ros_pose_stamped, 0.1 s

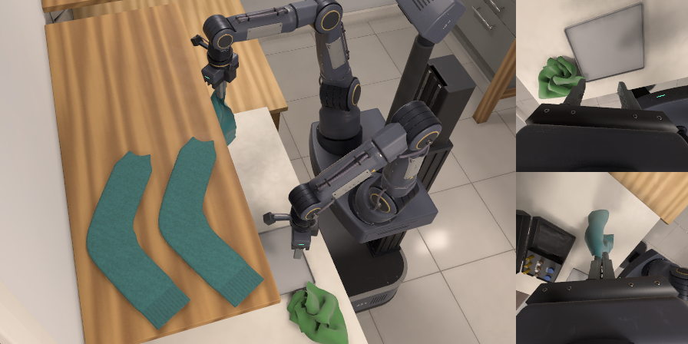R 470 -177 330, 1 0 -100, -80 -60 0, 2. L 376 266 153, 0 0 -100, -35 -94 0, 60. Base. Camera 724 866 1466, -20 -54 -82, -95 30 3
right_pose: {position: {x: 0.4697, y: -0.1775, z: 0.3304}, orientation: {x: -0.894, y: 0.448, z: -0.003, w: 0.000}}
right_gripper: {position: 0.0019}
left_pose: {position: {x: 0.3761, y: 0.2657, z: 0.1525}, orientation: {x: 0.985, y: -0.175, z: -0.002, w: 0.001}}
left_gripper: {position: 0.0603}
base: {forward: 0.0000, left: 0.0000, turn_left: 0.000}

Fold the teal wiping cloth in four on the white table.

right_pose: {position: {x: 0.4521, y: -0.1630, z: 0.3588}, orientation: {x: -0.894, y: 0.448, z: -0.001, w: -0.001}}
right_gripper: {position: 0.0003}
left_pose: {position: {x: 0.3762, y: 0.2655, z: 0.1525}, orientation: {x: 0.985, y: -0.175, z: -0.001, w: 0.001}}
